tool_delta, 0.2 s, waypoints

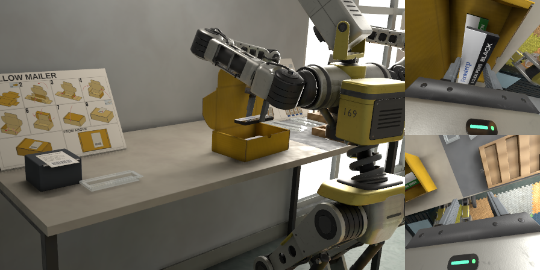R 507 252 1680, -9 99 14, 83 0 56, 65. L 199 350 1567, -18 97 -16, 68 1 -73, 50. Base. Camera 474, 1 26 97, 100 -4 0

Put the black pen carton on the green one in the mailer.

R500500500500501500500 L514493551500500502490 B500500500
